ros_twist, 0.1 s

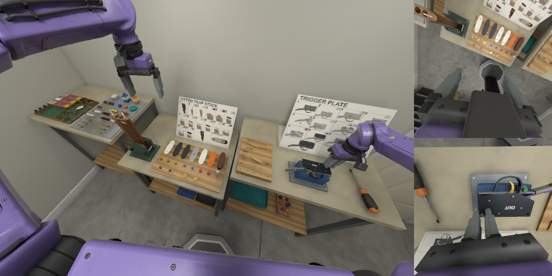R 495 -523 966, 0 0 -100, 5 100 0, 14. L 546 263 1257, 0 0 -100, 0 -100 0, 94. Base. Camera 128 7 1530, 64 6 -77, 9 -100 0

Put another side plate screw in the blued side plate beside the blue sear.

right_twist: {linear: {x: 0.001, y: 0.001, z: 0.051}, angular: {x: 0.00, y: 0.00, z: 0.00}}
right_gripper: {position: 0.014}
left_twist: {linear: {x: 0.000, y: 0.000, z: 0.000}, angular: {x: 0.00, y: 0.00, z: 0.00}}
left_gripper: {position: 0.094}
cmd_vel: {linear: {x: 0.000, y: 0.000}, angular: {z: 0.00}}
